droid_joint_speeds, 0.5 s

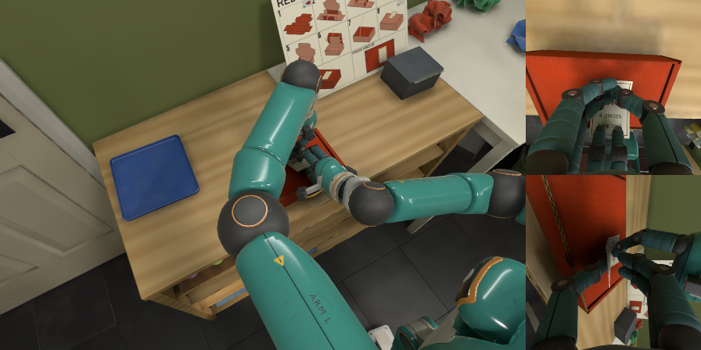R joints 61 6 -54 95 -5 -93 67, 532 86 903, 79 4 -61, 61 3 80, 13, tips 0 -16 146, 12 14 146, -12 14 146. L joints 91 31 -73 58 -94 84 -41, 590 86 881, 1 0 -100, 5 -100 0, 0, tips 0 3 144, 12 -3 145, -12 -3 146. Torso joints 469. Base. Camera 223 304 1531, 46 -16 -88, -41 -91 -5

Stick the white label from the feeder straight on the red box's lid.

[0.00, 0.00, 0.00, 0.00, 0.00, 0.00, 0.00, 0.95, 0.000, 0.000, 0.000, 0.000, -0.012, 0.000, 0.000, -0.016, 0.000, 0.01, 0.12, 0.04, 0.14, 0.04, 0.02, -0.07, 1.00, 0.000, 0.006, 0.004, 0.000, -0.006, 0.002, 0.000, -0.005, 0.004, 0.001, 0.000, 0.000, 0.000]
